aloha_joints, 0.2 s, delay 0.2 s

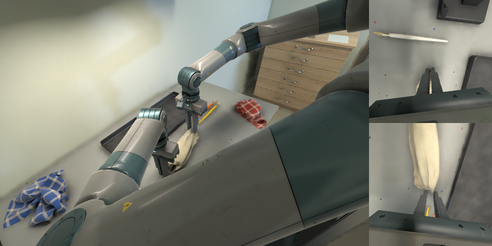R joints 68 7 -95 86 -112 83 -10, 552 56 804, 1 -4 -100, 100 3 1, 20. L joints 57 54 -84 111 64 -78 -17, 506 304 794, 0 0 -100, 97 24 0, 6. Torso joints 774. Base. Camera 194 531 1378, 48 -56 -67, -79 -61 -5
[0.998, 0.936, -1.466, 1.933, 1.114, -1.362, -0.296, 0.05, 1.194, 0.121, -1.661, 1.503, -1.957, 1.453, -0.172, 0.16, 0.774, 0.000, 0.000, 0.000]

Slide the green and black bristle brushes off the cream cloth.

[0.998, 0.936, -1.466, 1.933, 1.114, -1.362, -0.296, 0.06, 1.204, 0.128, -1.655, 1.518, -1.947, 1.463, -0.168, 0.16, 0.774, 0.000, 0.000, -0.001]
